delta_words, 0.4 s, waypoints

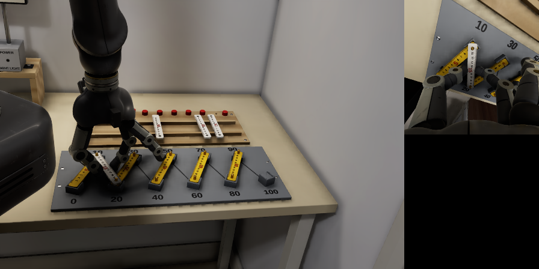R -151 490 688, 2 100 2, 83 -2 56, 14, tips 0 -20 176, 30 111 168, 0 17 178, -30 111 167. Camera 520, 5 50 86, 100 -10 0

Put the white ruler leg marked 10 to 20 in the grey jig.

R right 0 tipaway 0 close 1t500499500i500500500m500500500r500500500
